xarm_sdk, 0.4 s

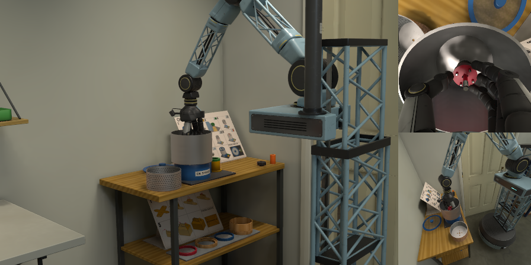R 702 -21 165, 2 -1 -100, 39 -92 2, 52, tips 0 -37 176, 30 23 178, 0 38 178, -30 22 177. Camera -914 1640 569, 68 -72 -15, -73 -68 -2
arm.set_servo_cartesian([701.8, -21.2, 164.9, 179.0, -0.7, 22.7])
arm.set_gripper_position(291)
arm.move_thumb(0.0, -37.3, 175.6)
arm.move_index(30.3, 23.0, 177.8)
arm.move_middle(0.0, 38.2, 177.6)
arm.move_ring(-30.3, 21.6, 177.4)

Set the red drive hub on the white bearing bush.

arm.set_servo_cartesian([702.4, -22.1, 154.2, 179.0, -0.7, 22.7])
arm.set_gripper_position(208)
arm.move_thumb(0.0, -19.1, 171.3)
arm.move_index(30.3, 12.4, 174.1)
arm.move_middle(0.0, 24.5, 174.8)
arm.move_ring(-30.3, 16.6, 176.1)
